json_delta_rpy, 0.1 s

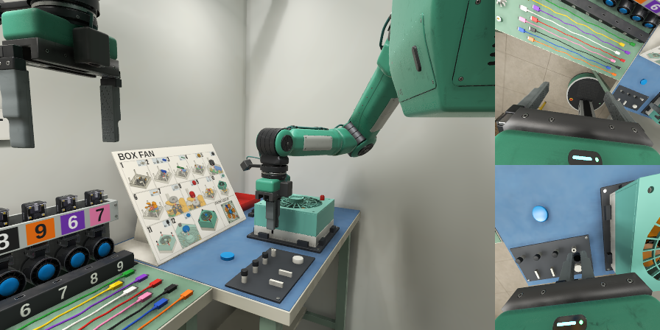R 386 -227 85, 0 0 -100, -21 -98 0, 13. L 529 229 322, 0 0 -100, 0 -100 0, 110. Base. Camera 228 511 336, 29 -95 -13, -96 -30 1

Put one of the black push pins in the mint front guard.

{"right": {"position": {"x": 9.0, "y": -17.3, "z": 13.4}, "grip": 0.00}}
